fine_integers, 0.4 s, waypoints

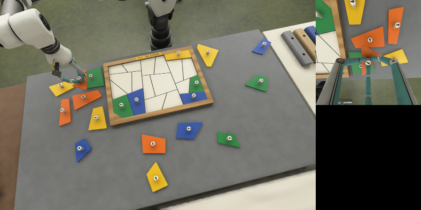R 306 -535 71, 0 0 -100, -69 -73 1, 10, tips 0 -12 199, 9 5 199, -10 6 199. Base. Camera 814 -352 700, -36 12 -92, 41 91 -4
30556,-53504,7068,29140,-11597,-21,989,0,-1203,19888,934,510,19899,-994,551,19893,0,0,0

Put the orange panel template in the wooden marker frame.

37036,-43451,7011,31150,-3847,-6,0,0,-761,19807,247,138,19620,-326,168,19624,9,9,0
